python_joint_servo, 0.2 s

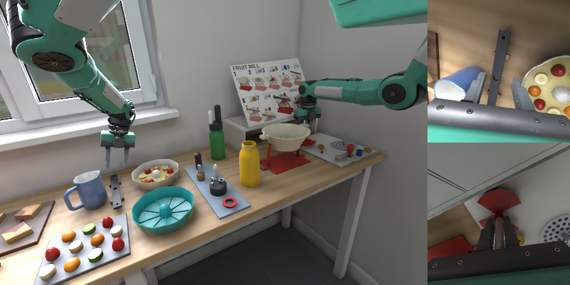R joints 27 7 -6 60 9 -87 8, 641 -283 66, 0 0 -100, -10 -99 0, 17. L joints 56 46 -87 53 -114 65 -152, 620 563 102, -6 30 -95, 20 -93 -30, 46. Torso joints 900. Base. Camera -135 365 440, 90 -22 -39, -27 -96 -8
right.servo_j([0.473, 0.115, -0.105, 1.053, 0.151, -1.515, 0.134])
right.gripper.move(0.017)
left.servo_j([0.980, 0.803, -1.521, 0.920, -1.998, 1.141, -2.646])
left.gripper.move(0.046)
torso.move(0.900)
base.move(0.000, 0.000, 0.000)

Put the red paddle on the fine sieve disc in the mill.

right.gripper.move(0.000)
